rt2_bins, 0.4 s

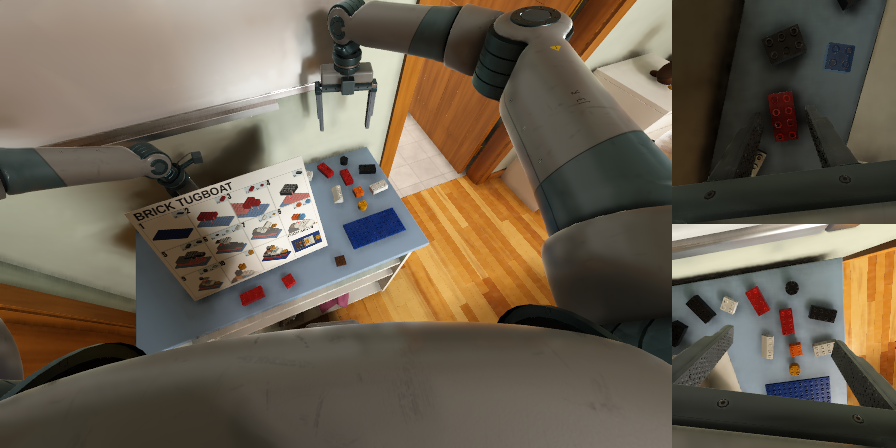R 744 -84 226, 0 0 -100, 0 -100 0, 128. L 612 370 32, 13 -16 -98, -76 -65 0, 56. Base. Head -5 61. Camera 123 -4 721, 48 -4 -87, -9 -100 0

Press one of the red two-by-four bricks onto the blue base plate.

0 128 128 128 128 128 128 0 128 128 123 128 128 128 143 128 128 128 128 128
